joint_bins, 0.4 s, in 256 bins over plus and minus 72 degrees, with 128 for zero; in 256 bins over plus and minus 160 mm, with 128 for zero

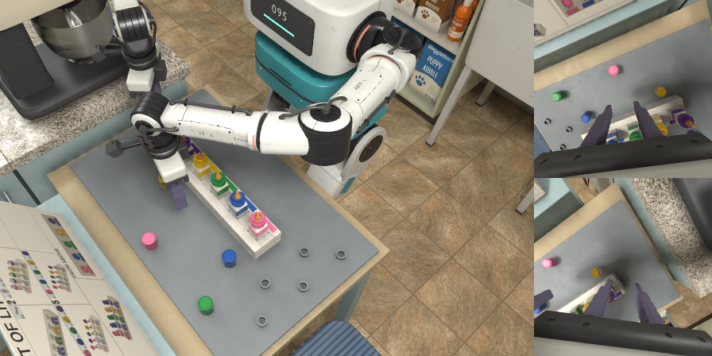R joints 110 32 -104 104 -74 83 112, 431 -118 170, -1 -1 -100, -67 -74 1, 48. L joints 102 19 -102 78 103 -85 -137, 520 85 144, -1 0 -100, -24 -97 0, 50. Torso joints 326. Base. Camera 745 640 1019, -38 -43 -82, -76 66 1

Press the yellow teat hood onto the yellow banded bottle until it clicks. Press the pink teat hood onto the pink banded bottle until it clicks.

117 104 129 99 124 125 104 96 114 108 126 81 125 131 132 100 128 128 128 128
